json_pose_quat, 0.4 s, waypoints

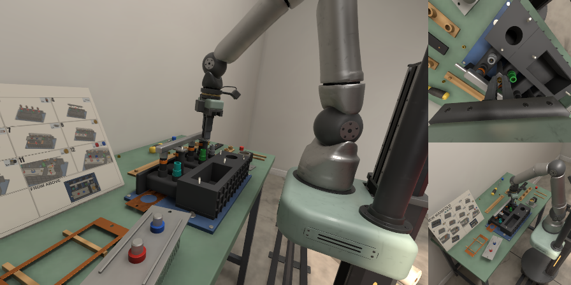R 414 24 151, 1 1 -100, -74 68 0, 9. Base. Camera 135 655 311, 35 -90 -26, -91 -39 12
{"arm": {"position": [0.414, 0.024, 0.151], "rotation": [0.007, -0.402, 0.916, 0.002], "gripper": 0.009}, "base": [0.000, 0.000, 0.000]}

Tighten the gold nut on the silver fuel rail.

{"arm": {"rotation": [0.007, -0.142, 0.990, 0.001], "gripper": 0.024}}
